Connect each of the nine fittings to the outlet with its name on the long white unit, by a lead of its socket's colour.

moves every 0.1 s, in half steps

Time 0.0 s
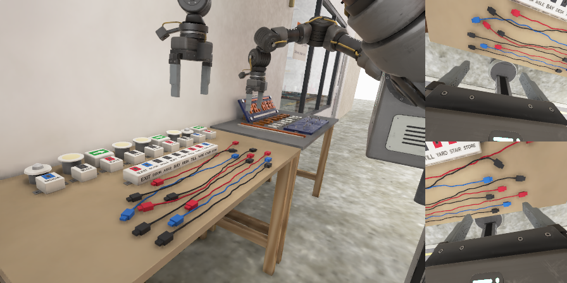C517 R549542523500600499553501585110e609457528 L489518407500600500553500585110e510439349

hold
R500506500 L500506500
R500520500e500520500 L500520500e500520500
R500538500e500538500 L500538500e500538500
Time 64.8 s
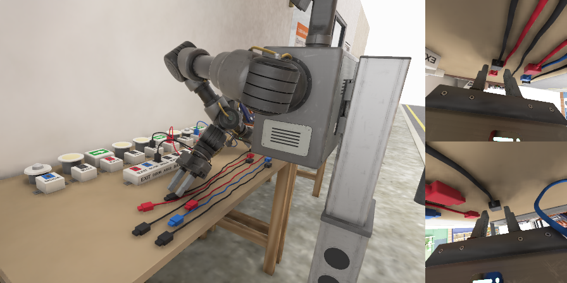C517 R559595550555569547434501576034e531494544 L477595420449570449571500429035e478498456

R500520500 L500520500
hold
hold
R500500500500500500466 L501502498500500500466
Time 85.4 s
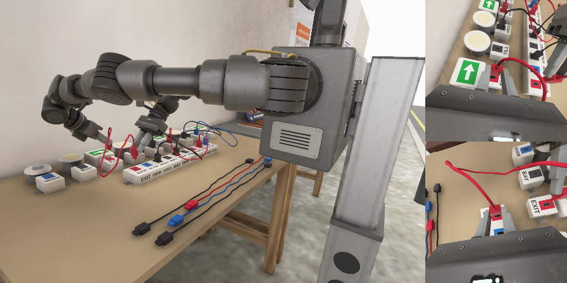C517 R438575454461572443418500557023e522505518 L408575471543565563582500443024e445511401

hold
hold
hold
R500500500
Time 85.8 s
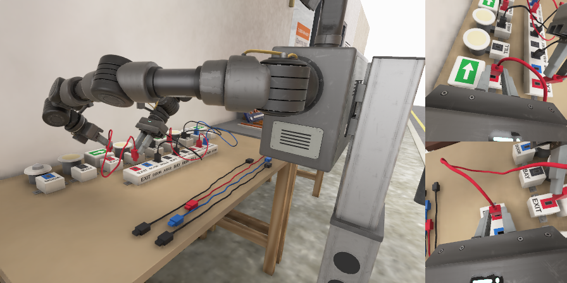C517 R439576454461573443418500557023e522506518 L408576471543565563582500443024e445513401

R500502500 L500500500
R501512498 L500510500
R504526495 L499526502
R504534495 L499534502501498498500
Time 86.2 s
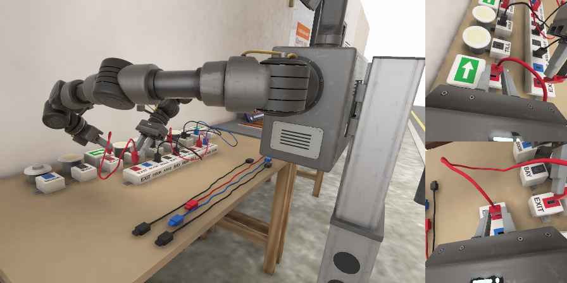C517 R439578453461573443417500556023e521508517 L408578471543565563582500443024e445514402

R502532497 L502532501
R501524498 L500524500
R501520498e499508494 L502520501
R503520500 L502518501
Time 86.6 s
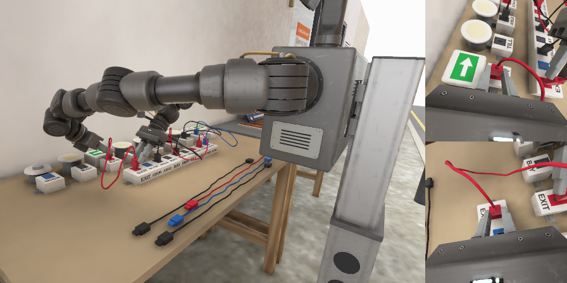C517 R439584453461572443418500557023e521511517 L408584471543564563583500444024e446519403

R502522501500498500500 L500522500
R502522501 L500522500
R500518500
hold
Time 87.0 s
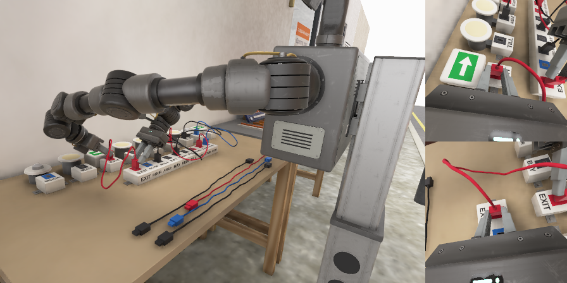C517 R439585453461571442417500556023e521512517 L408585471543564564583501444024e447522404

R500516500502500497500
hold
hold
R500528500 L499526502
R500538500504500495500 L500534503494500501500
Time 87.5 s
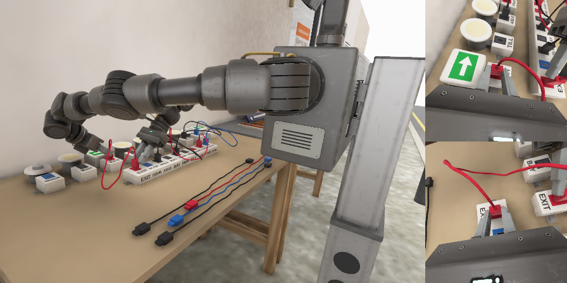C517 R439585453460571442417499556023e521513517 L408585471543564564583501444024e447522404

R500538500 L500536503
hold
hold
hold
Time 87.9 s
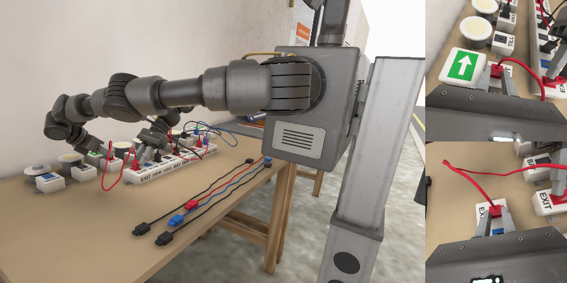C517 R439586453460571442417499556023e521514517 L408586471542564564583501444024e447524405

hold
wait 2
R500514500 L499512502496502499500
R500502500502500494500 L499500502
R500500500 L499496502
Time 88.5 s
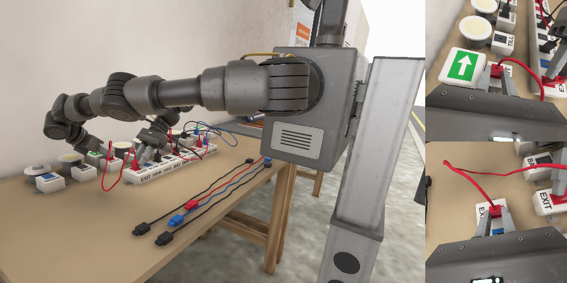C517 R439586453461572442417500556023e521513517 L408586471543564563583500444024e447523405

hold
L500496500
hold
hold
R502512501
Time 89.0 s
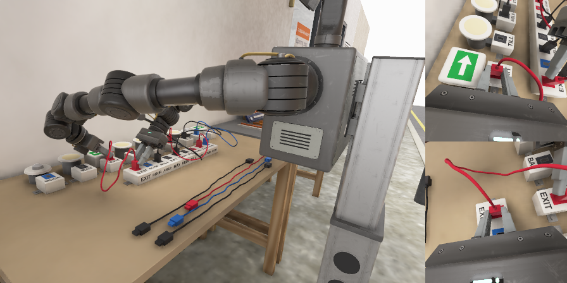C517 R439586453461572443417501556023e521513516 L408586471543565563583500444024e447521405

R502524501
R502528501498500503500
R502530501498500503500
R502528501503500500500 L500496500502500497500
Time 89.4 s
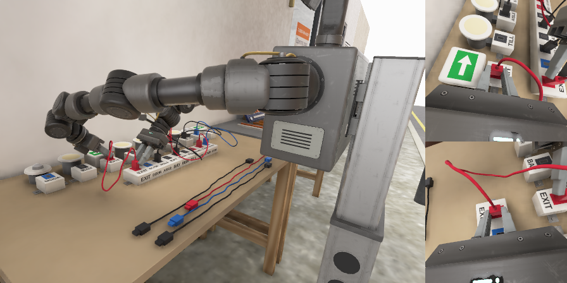C517 R439586453460569440417501556023e522515518 L408586471542566562583500444024e447521405

R500528500508500496500
R501528498512500492500
R500528497512500492500
R500528500
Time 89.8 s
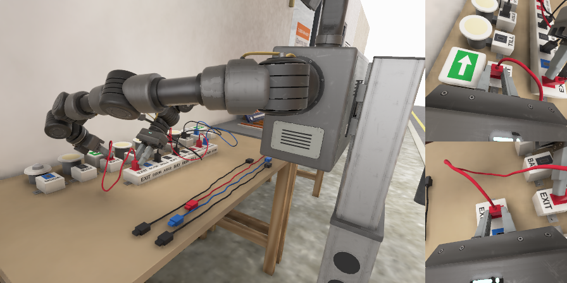C517 R439586453461572442417500556023e521514516 L408586471542566563583500444024e447521405

R500526500504500498500
R502514501
R502502501
R500498500504500498500
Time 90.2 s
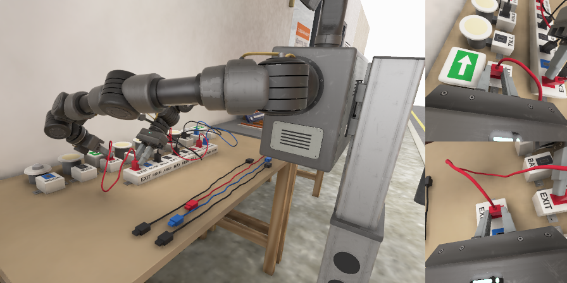C517 R439586453461572442417501556023e521514517 L408586471543565563583500444024e447521404

hold
hold
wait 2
R503498500500500500511 L500496500502500501511
hold
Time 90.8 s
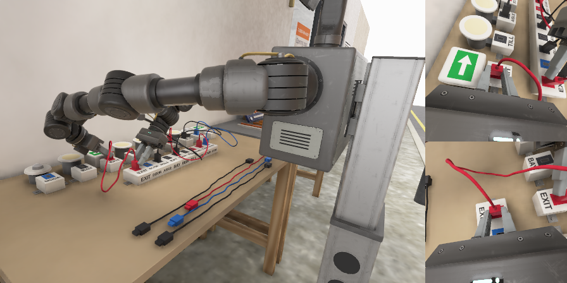C517 R439586453462572442417501556023e521513516 L408586471543565563583499444024e447521404

hold
R500500500 L500498500
hold
hold
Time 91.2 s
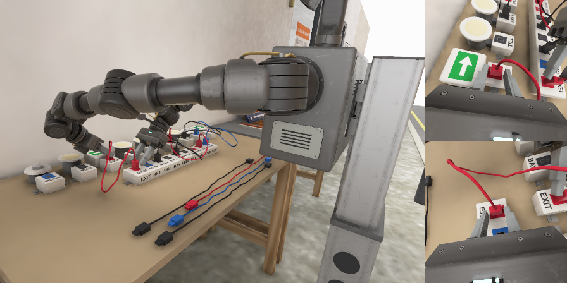C517 R439586453462572442417501556034e521513516 L408586471543565563583500444035e447521404

R503492502 L498494496
R508478509e504474514 L495480491
R512458517503502500500 L491460483
R517444521504500498500 L489446476496500502500
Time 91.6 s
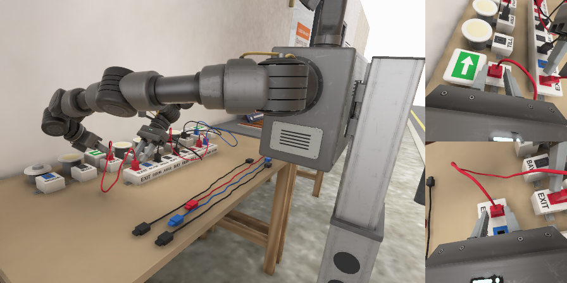C517 R440582454461573443417500556034e522509519 L407582469543565563583500444035e446518402

R519432518509500495500 L490432474491500505500
R522426507517500488500 L499422479483500512500
R521420499524500483500 L508418481476500517500
R522420495528500481500 L513416480472500519500
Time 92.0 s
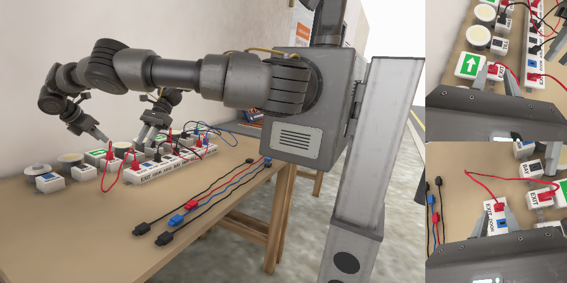C517 R444568457466580450417500556034e523494518 L406568465538573556583500444035e444502396

R519430495527500483500 L513428480473500517500
R514448498521500486500 L510444487480500512500
R507470501512500492500 L507468495487502507500
R502488501
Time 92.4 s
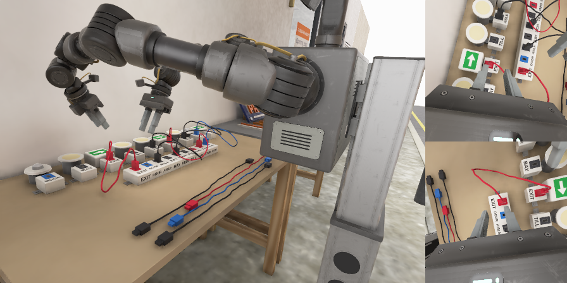C517 R447557455475589463417500556034e522481508 L408556462530584545583500444035e445487395

R500498500501500498500 L502498501
L500500500
hold
hold
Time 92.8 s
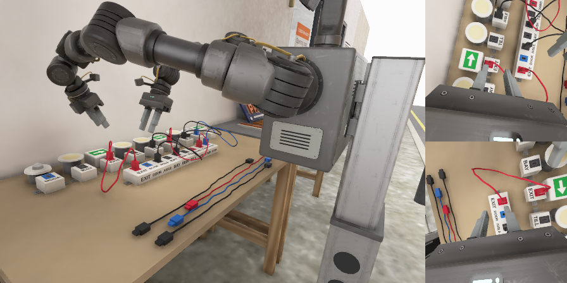C517 R447557456475590463417500556034e522481507 L408556462530584544583500444035e446487396

hold
hold
L502500501
L502500501
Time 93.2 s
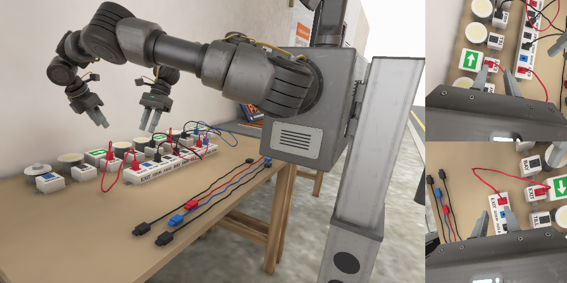C517 R447557456475590463417500556034e522481507 L408556462530584544583500444035e446487396

hold
hold
B496500500
B484500500
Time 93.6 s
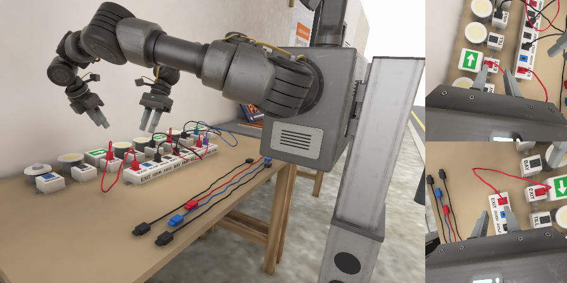C517 R447557455475590463417500556034e522481507 L408556462530584544583500444035e446487396

B471500500
B465500499
B472500499
hold
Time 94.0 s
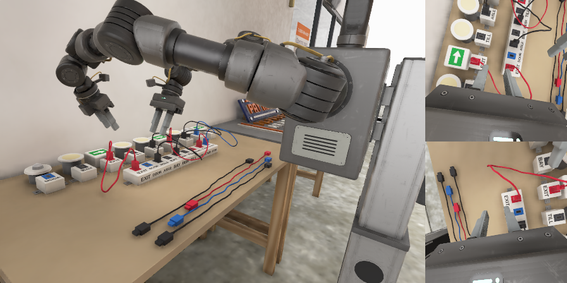C517 R460555446475590463417499556034e532481500 L421554453530584545583501444035e456487388

hold
hold
hold
hold
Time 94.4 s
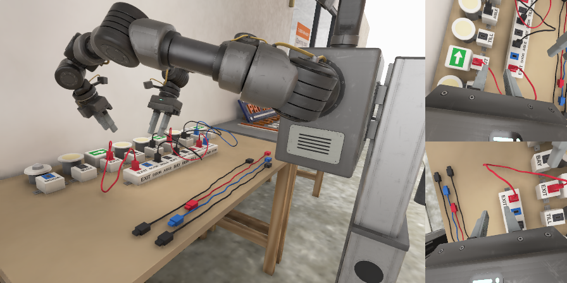C517 R456558450476590463417501556034e533481500 L417558456531584544582499443035e456487389

hold
hold
hold
hold
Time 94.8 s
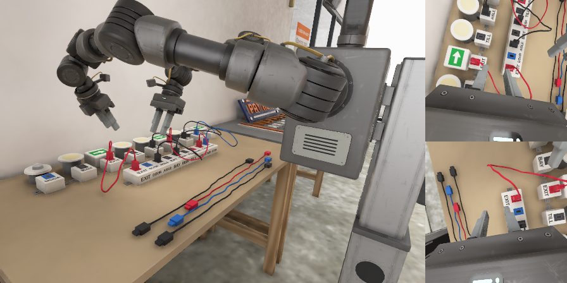C517 R458556448475590463417500556034e533481500 L419556455530584544583500444035e456487388

hold
hold
R524498509505500497500 L517496482495500503500
R543500526512500492500 L525500466488500508500
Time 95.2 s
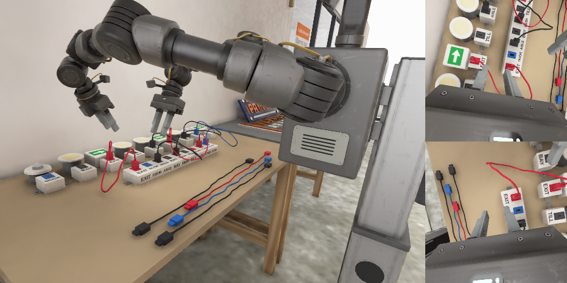C517 R459557449476590464417500556034e533481500 L419556454530585543583500444035e456486388

R567504548520500488500 L535504446480500515500
R585506560527500483500 L543506430475500518500
R599506569529500480500 L552506419471500520500
R606504569530500478500e527448514 L556504414469500519500
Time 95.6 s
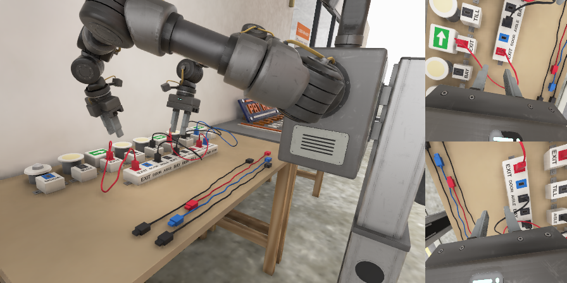C517 R474558459485597479417500556034e537473505 L427558442520593530583501444035e456479374

R606504572530500478500 L556504417469500519500e508472448
R604504572532500479500 L555506418469500519500e509476453
R604504572533502478500 L553506417468500521500
R604502572531500477500 L553506414467502519500
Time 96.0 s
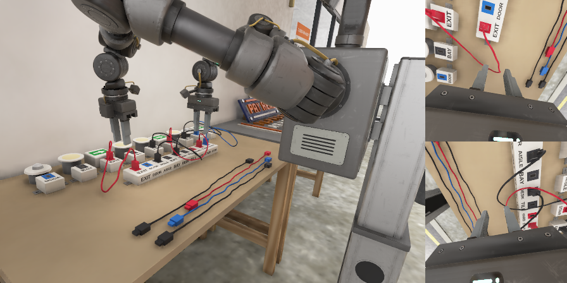C517 R497559475501600502417500556034e542464507 L439559423504600508583501444035e458473363

R605504571531500477500 L554506416467502519500e515466484
R604506572531500477500 L554508416468500521500e515466494
R603514569533500478500 L553514417468500521500
R600522570533500478500e499494489 L552524419467500519500
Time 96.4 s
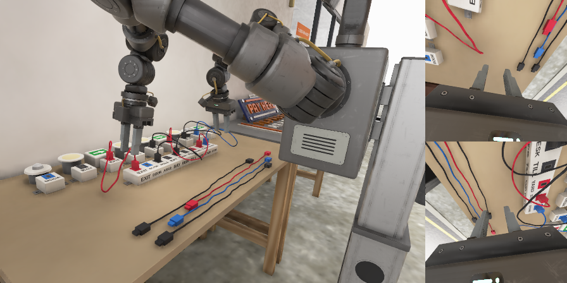C517 R517561488515596522417500556034e545460508 L449561407490599486582501443035e461468361

R596536566534500476500e487510482 L548538421465500521500e503492541
R591546565534502476500e476528478 L547548422465500521500e499500563
R586556559531502477500e465548477 L543556430465500521500e494514582
R580564556531500477500 L541564436468500521500e497526610
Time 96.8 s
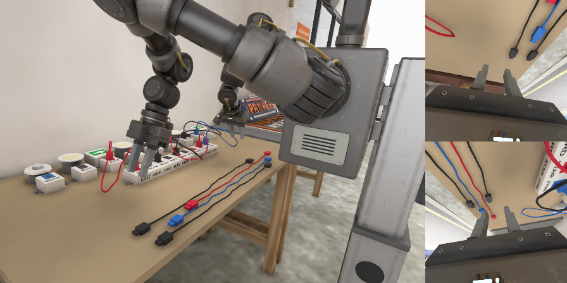C517 R532569499527587540418500557034e541464504 L457569393477592467582500443035e461468371

R576572553533500478500 L539572439468500521500e496546624
R568572546531500481500 L535572443469500519500e494570623
R555560536525500484500 L529560454475500516500e496578602
R538542526517500488500 L521544468483500512500e503558579
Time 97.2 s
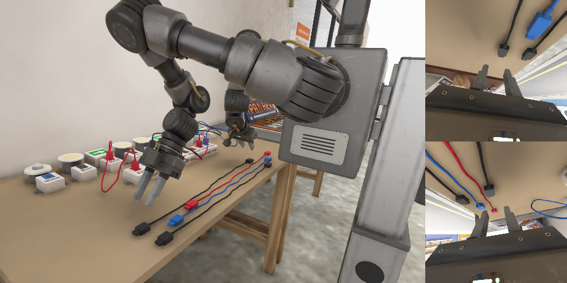C517 R547583509539572557418500557034e533480499 L464583382465579449582500443035e460480394

R520524513 L512524482e507530546
R509508505
hold
hold
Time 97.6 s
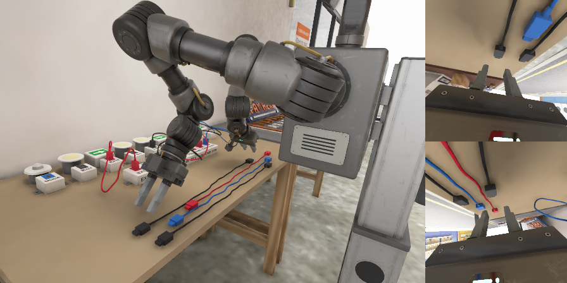C517 R549585510540570559418500557034e531485498 L465585380463577447582500443035e461484400

R498500499
hold
R500502500 L500502500
R501516498501506498500 L501514498
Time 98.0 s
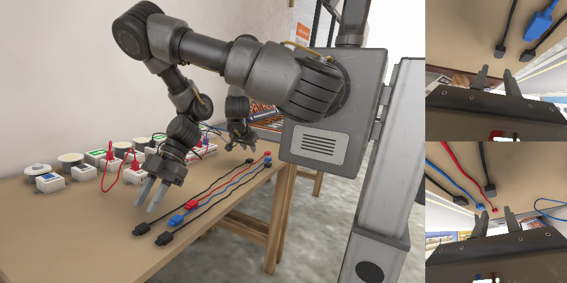C517 R548586510541570559418500557034e531485498 L465586380464577447582500443035e461484400

R502532497501510498500 L501530498499498502500
R502546497501512498500 L501544498
R501548498500510500500 L500548500e491558505
R501544498 L500544500
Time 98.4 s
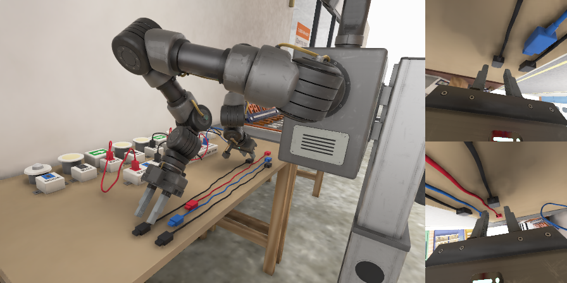C517 R549594510546569556422500563034e530493499 L465594380464576446583500444035e459492402

R501536498 L501536498
R501522498 L501522498
hold
hold
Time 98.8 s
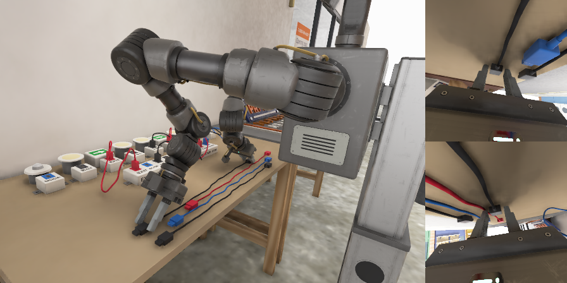C517 R549598509546569556422500563034e529497499 L465598380464576447583500444035e459497402

R500500500500500500466 L500500500500500500466
hold
L500500500
hold
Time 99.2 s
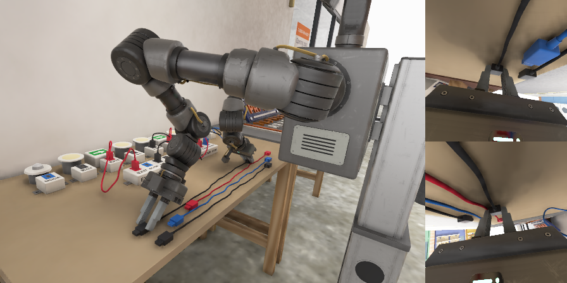C517 R549598509546569556422500563023e529497498 L465598380464576447583500444024e459497402

hold
hold
R498480499 L502478504
R495458496498500503500 L501456511502500497500
R485432493488500508500 L495432529512500492500
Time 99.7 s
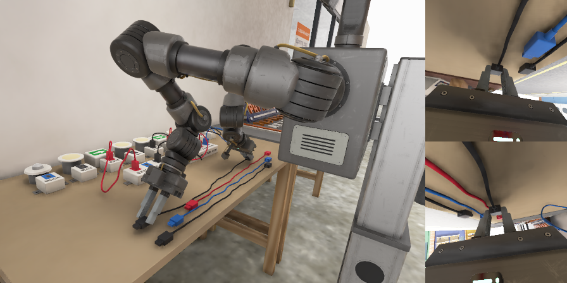C517 R548593509545570555422500563023e529493499 L465593381465577448583500444024e459493401

R475420493480500515500 L488420547521500486500
R464414494474498520500e553384555 L483416563528500481500
R461416494470498522500e565388562 L480418571532500479500
R457418494467498522500e574398567 L477420574533500478500
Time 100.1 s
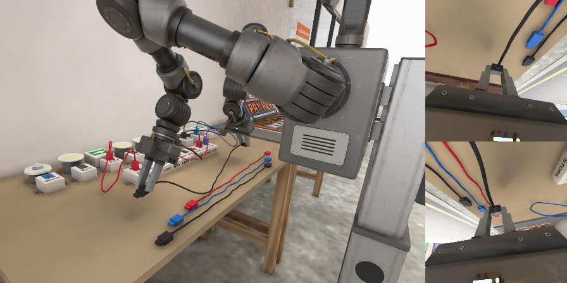C517 R542578508535583544422501562023e539473509 L462578392474588461583500444024e460473384

R457422494467500522500e579414571 L477422574534500476500
R455428495467498522500e580432566 L477428577533500478500
R453434495467498525500e579448565 L475434580535500479500
R449444493467498525500e573464563 L473444586535500479500
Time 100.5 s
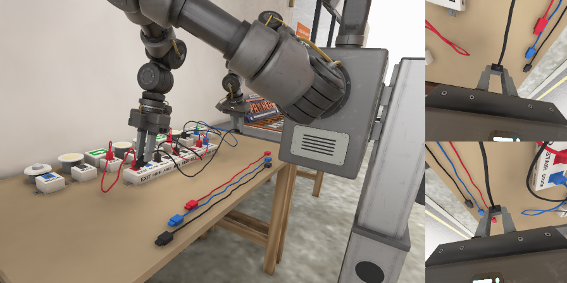C517 R532562506518596522421502561023e554458522 L457562409490598485583500444024e463464368

R447454493467500525500e565480560 L471452592534500476500e496510466
R443466491467498522500 L470466596534500476500e485530483
R441474491466498524500 L467474599534500476500
R438484491466498524500 L466484603535500479500
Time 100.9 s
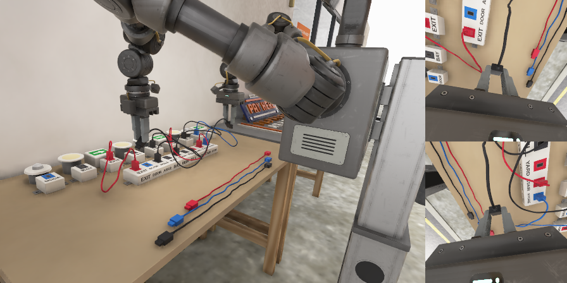C517 R521555505503600500420502559023e565456533 L451556428506600508583499444024e461467364

R437494493467500525500 L466492606535500479500
R437498493469498523500 L467496609535498479500
R436500490467498525500 L466498611533498478500
R435498489467498525500 L464498612533500478500
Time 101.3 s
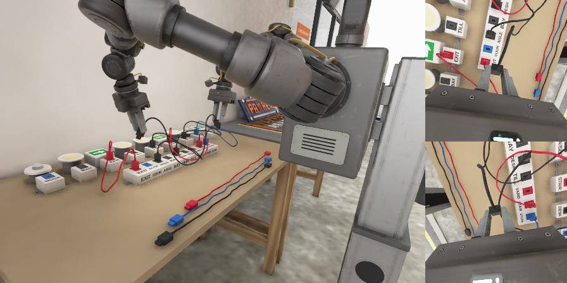C517 R508554503487597478419502558023e570464543 L444554449520593529583499444024e457475370

R435498492467500525500 L463498611535500479500
R435496492467498525500 L464498612536500477500
R438496491467498525500 L466496611535498479500
R436494490467498525500e507554526 L467496609533498478500
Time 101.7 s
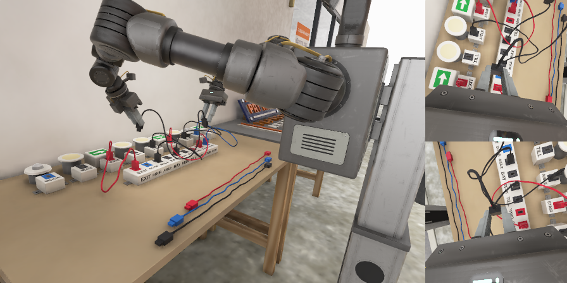C517 R495554502472586457418501557023e573475550 L437553471534580550583500444024e455486382

R439494493469500523500 L466496603532498479500
R451496494475500518500 L473498586527500483500
R465496495480500515500 L480498563520500488500
R483496496 L490498535512500492500
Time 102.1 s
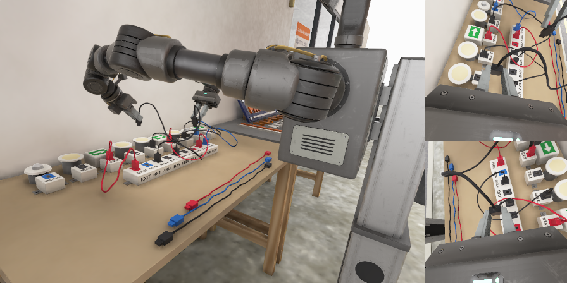C517 R487553501463575445417500556023e573484554 L432553485542568561583500444024e457496398

R494498498495500503500
R500498497
hold
hold
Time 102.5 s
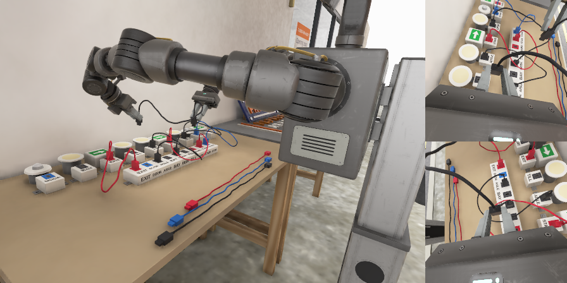C517 R486553501462573444417500556023e574486554 L432553487543565563583500444024e458498400

hold
L502500501 B507500500
B519500500
B529500500
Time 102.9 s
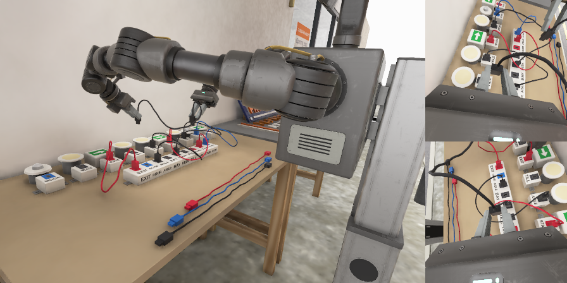C517 R483552503461573444417500556023e571486556 L429551489542565563583501444024e455498402

B529500500
B520500500
hold
hold
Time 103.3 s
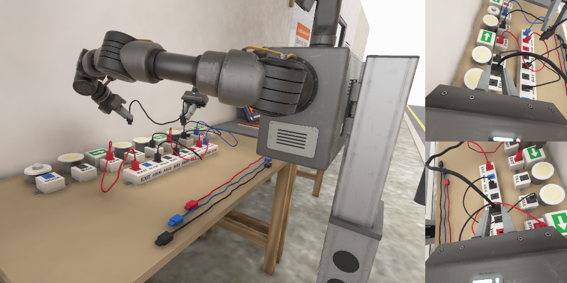C517 R474554509463573443417502556023e564486561 L420554495543565562583499444024e448497407

hold
hold
hold
hold
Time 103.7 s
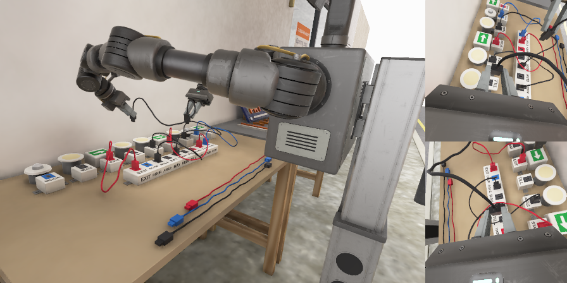C517 R478552506461573444417499556023e564485561 L424551492542565563583501444024e449497406

hold
hold
hold
hold
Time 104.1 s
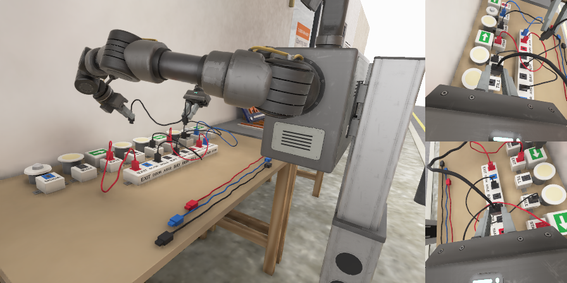C517 R476553508462573443417501556023e564486561 L422553494543565562583500444024e449498407

hold
R498526503 L499526502
R498552503 L498554503
R500584500 L500586500
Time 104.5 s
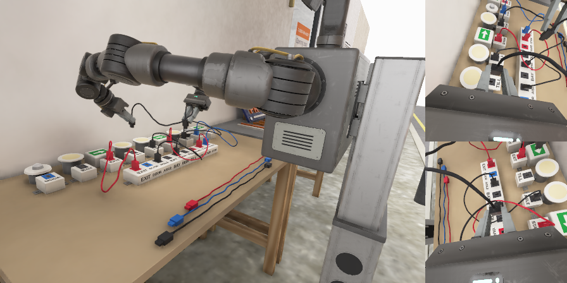C517 R476559507462573444417501556023e563488561 L423559493543565562583500444024e448500407

R501596498 L502600497
R503592500 L502594497
R502570501e492540501 L501570498
R500538500500500503500e492518497 L501538498
